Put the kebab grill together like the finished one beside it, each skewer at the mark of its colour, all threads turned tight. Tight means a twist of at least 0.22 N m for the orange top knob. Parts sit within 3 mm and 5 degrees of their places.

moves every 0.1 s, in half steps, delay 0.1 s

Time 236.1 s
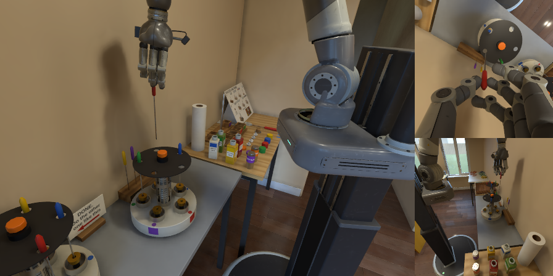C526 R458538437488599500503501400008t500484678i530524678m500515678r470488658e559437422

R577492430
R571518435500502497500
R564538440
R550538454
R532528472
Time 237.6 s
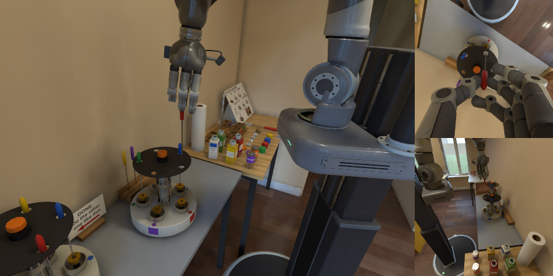C526 R481554414489599503502503400008t500484678i530524678m500515678r470488658e572433408

R501574498
R501580498
R502582501
R502582501
R500576500
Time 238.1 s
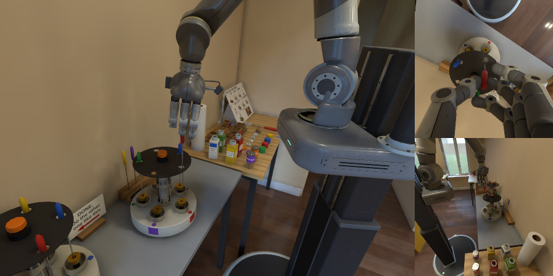C526 R481576414489599503502503400008t500484678i530524678m500515678r470488658e557437418

R501564498e450520528
R501544498
R502524501
R502510501
hold
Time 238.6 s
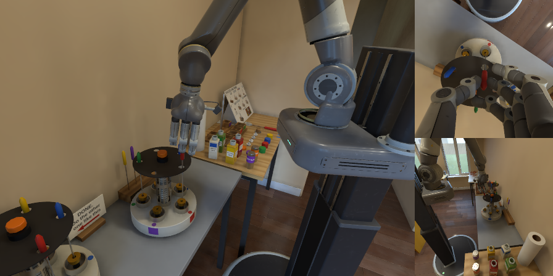C526 R481587413489599503502503400008t500484678i530524678m500515678r470488658e549441422

hold
R499510502502502501500
R499524502
R498530499
R500532500
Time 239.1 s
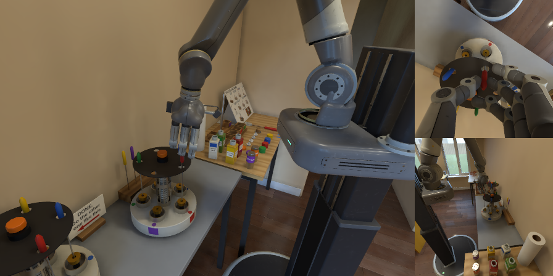C526 R481592414488599503501504400008t500484678i530524678m500515678r470488658e545442423

R502534501
R502536501499498502500
R502530504
R502520504499500502500
R502510501
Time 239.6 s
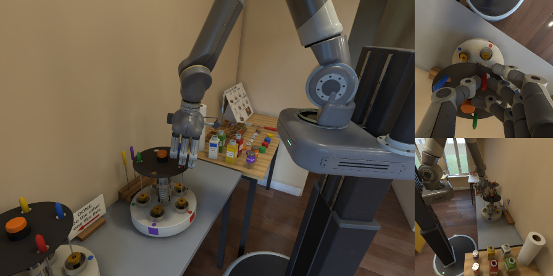C526 R481600414488599502502503400008t500484678i530524678m500515678r470488658e538446424

R500502500499500502500
hold
hold
Rt500487499m500507499
Rt500491497
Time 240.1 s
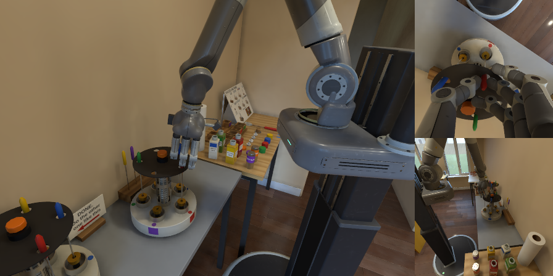C526 R481600414487599502501502400009t500482678i530524678m500515677r470488658e538446424

Rt500491496m500507498
Rt500490498m500510500
Rt500495500m500506501
Rt500499501m500503502
Rt500502501
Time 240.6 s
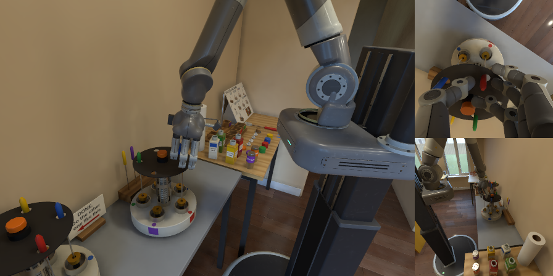C526 R481601414487599502501502400030t500472676i530524678m500525678r470488658e538446424

hold
hold
Rt500501500
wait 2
R499478502t500501500m500499500r500528516
R498454503r500530517
R490440510r500526513
R476440520r500517508
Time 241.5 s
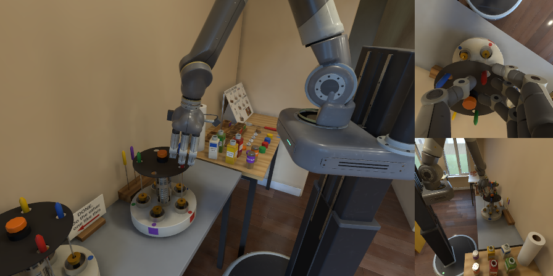C526 R481594415487599502501502400028t500473676i530524678m500524678r470511672e545443424

R456456530r500510505
R441476542500500497500
R422494555498500496500
R408508567
R402514573
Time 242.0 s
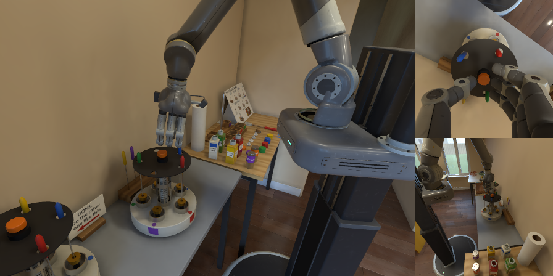C526 R465586426489599501502501400027t500473676i530524678m500524678r470524678e539448434

R400516571497502500500
R401522570
R406532570500500500500
R416546560
R431556549
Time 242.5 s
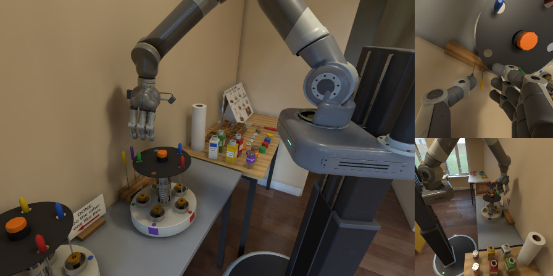C526 R438592446490600499501499400027t500473676i530524678m500524678r470524678e522467446

R453550535
R471536521
R487518508
hold
hold
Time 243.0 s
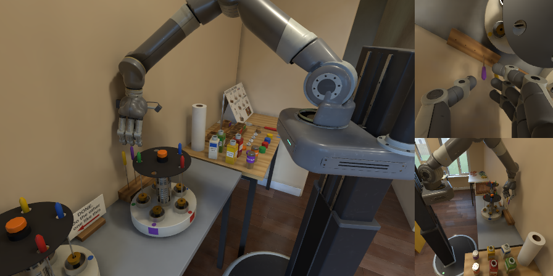C526 R428603453490599500501500400027t500473676i530524678m500524678r470524678e515476449

hold
Rr500491500
Rr500484494
R500500500r500484494
Rr500485493
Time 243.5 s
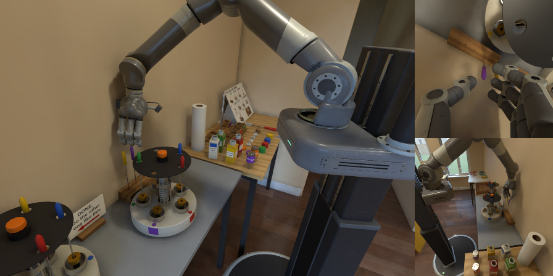C526 R428602453489599500501500400027t500473676i530524678m500524678r470513676e515476449

Rr500485492
Rr500486492
Rr500488492
Rr500491493
Rr500494494
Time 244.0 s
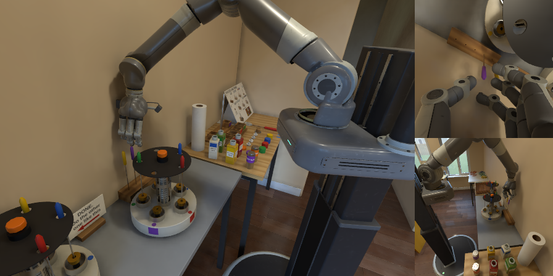C526 R428602453489599500501500400027t500473676i530524678m500524678r470493664e515476449

Rr500496494
hold
Rr500499498
R500502500
R493514500
R487530498
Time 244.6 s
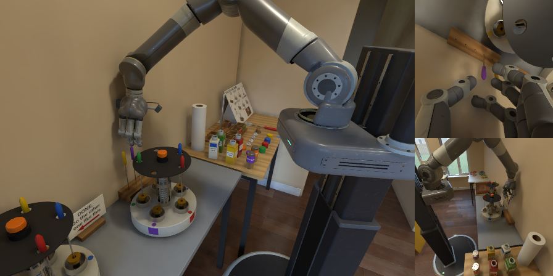C526 R428603453489599500501500400027t500473676i530524678m500524678r470488657e514477449

R488542496
R491544499
R497534500
R500522500
R500510500
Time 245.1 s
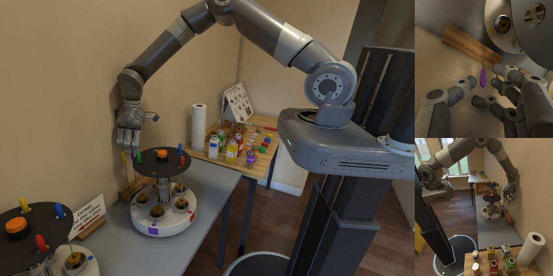C526 R426613452490599500501500400027t500473676i530524678m500524678r470488657e510483450

R500504500r500500501
hold
hold
Rt500510500m500492500
Rr500499499
Rm500492500
